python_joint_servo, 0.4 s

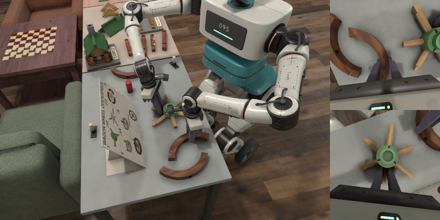R joints 89 34 -108 98 -80 65 -64, 423 -97 18, -14 20 -97, 83 56 0, 18. L joints 86 31 -104 104 -97 75 48, 422 114 15, 0 0 -100, -45 -89 0, 28. Torso joints 222. Base. Camera 852 521 910, -38 -52 -77, -77 64 -5
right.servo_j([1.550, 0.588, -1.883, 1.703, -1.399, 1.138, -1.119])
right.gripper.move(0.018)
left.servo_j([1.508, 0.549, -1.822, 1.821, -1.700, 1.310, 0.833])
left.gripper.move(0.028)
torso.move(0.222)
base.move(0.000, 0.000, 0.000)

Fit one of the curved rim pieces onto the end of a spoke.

right.servo_j([1.550, 0.581, -1.878, 1.692, -1.392, 1.150, -1.157])
right.gripper.move(0.000)
left.servo_j([1.528, 0.561, -1.813, 1.852, -1.686, 1.329, 0.821])
left.gripper.move(0.000)
